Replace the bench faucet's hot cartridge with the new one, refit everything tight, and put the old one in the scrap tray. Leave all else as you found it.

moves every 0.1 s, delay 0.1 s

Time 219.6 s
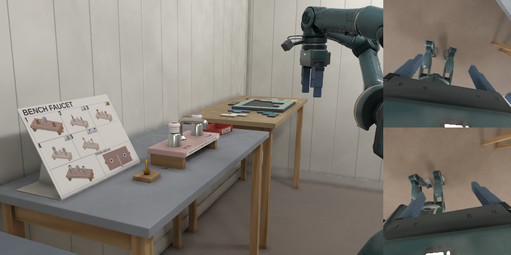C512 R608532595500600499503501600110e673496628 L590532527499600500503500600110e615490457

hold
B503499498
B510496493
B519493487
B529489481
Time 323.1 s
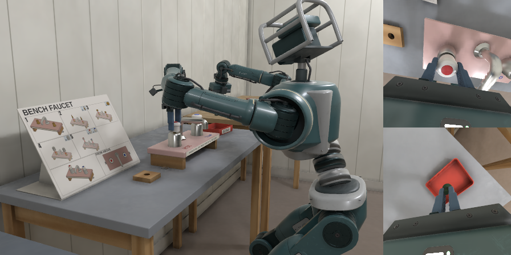C512 R534574741487597522587500549009e608538700 L484574603500600500544500590044e491531529

R500497500 L500500500
R500497500
hold
hold
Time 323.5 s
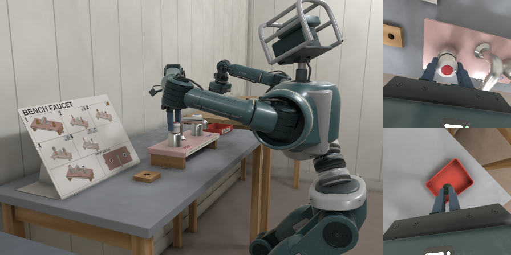C512 R534573741487597522587500549009e608538700 L484574603500600500544500590044e491531529

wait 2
L501504501
L501509501
L501513500
L501516500
hold
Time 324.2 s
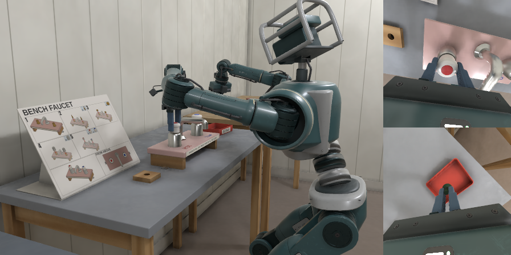C512 R534573741487597523587500549009e608538700 L484574603499600500544500590044e491531529

L501516501
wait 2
L501511500
L501506500
L501502500
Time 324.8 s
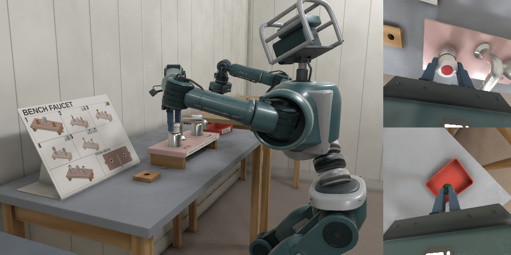C512 R534573741487597523587500549009e608538700 L484574603499600500544500590044e491531529

L501499500
L501498500
hold
hold
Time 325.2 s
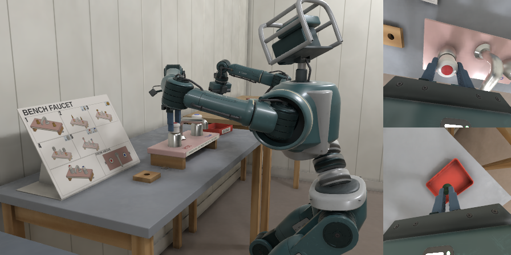C512 R534573741487597522587500549009e608538700 L484574603500600500544500590044e491531529

L500499500500500500500
hold
hold
hold
L500500500
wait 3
L500500500500500500523
hold
hold
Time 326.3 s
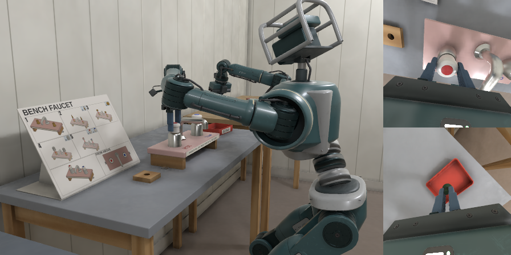C512 R534573741487597522587500549009e608538700 L484574603500600500544500590050e491531529

hold
hold
hold
R500502500 L500497500
R500510500 L501486500
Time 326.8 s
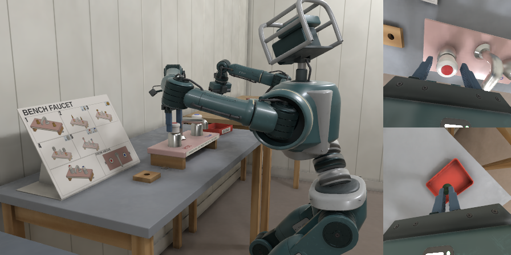C512 R534573741487597522587500549009e608538700 L484574603500600500544500590067e491531529

R500518500 L501473499
R500521500 L501463498
R500525500 L505461494500500500524e508476497
R500526500 L512470483e507476484
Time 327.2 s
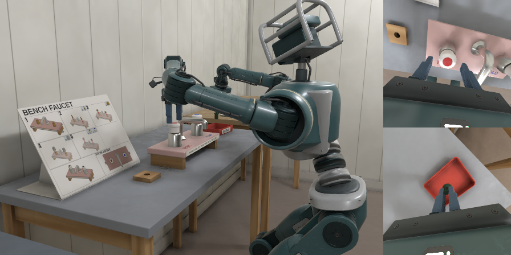C512 R534579741487597522587500549009e609540700 L484564603500600500544500590067e492526530

R500522500 L520482471e506480470
R500519500 L526490463e504487462
R500518500 L529494459e503495460
R500515500 L530496459e504499460
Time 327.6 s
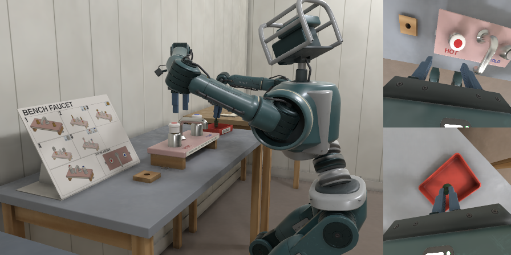C512 R534590741487597522587500549009e610543700 L492554591499600500544500590073e495518519

R500510499 L527498462e505500465
R500505500 L521498470
L515498480
L507499490
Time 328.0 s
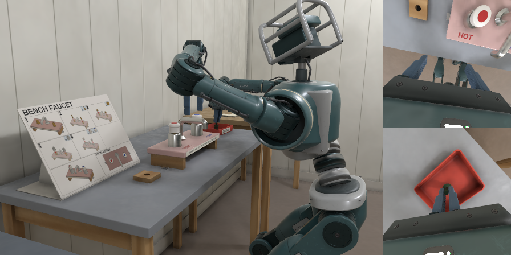C512 R534595741487597522587500549009e611545701 L504553576499600501544500590091e497517503

L502500497
hold
hold
R500500500
R500502500
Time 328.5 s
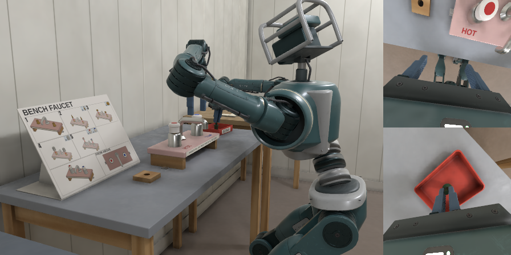C512 R534595741487597522587500549009e611545701 L506553573500600500544500590091e497518501

R500505500
R500506500
R500505500
R500500500
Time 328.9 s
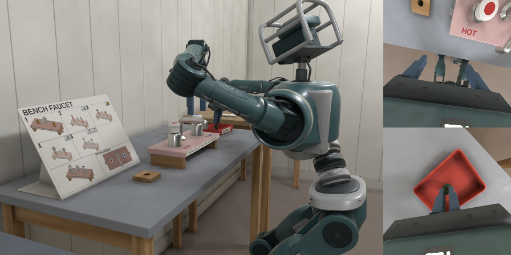C512 R534596741487597523587500549009e611545701 L506553573500600500544500590091e497518501

hold
hold
hold
hold
hold
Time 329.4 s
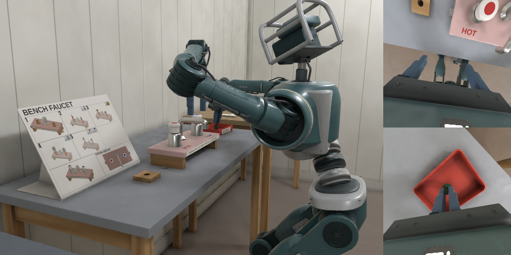C512 R534596741487597522587500549009e611545701 L505553573500600500544500590091e497518501

R500500500500500500526
hold
hold
hold
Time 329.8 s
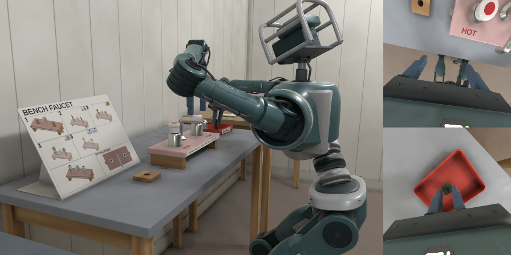C512 R534596741487597522587500549027e611545701 L505553573500600500544500590091e497518501

hold
hold
R501498500
R501490500
R500480500
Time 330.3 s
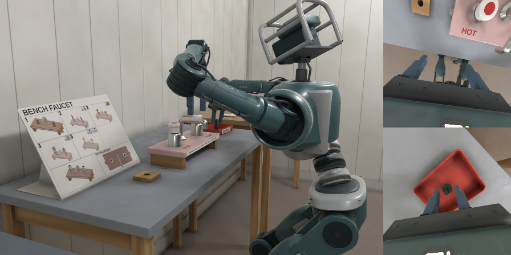C512 R534596741487597522587500549035e611545701 L505553573500600500544500590091e497518501

R500469499
R501462497500500500540
R506462490500500500540
R511466482500500500538
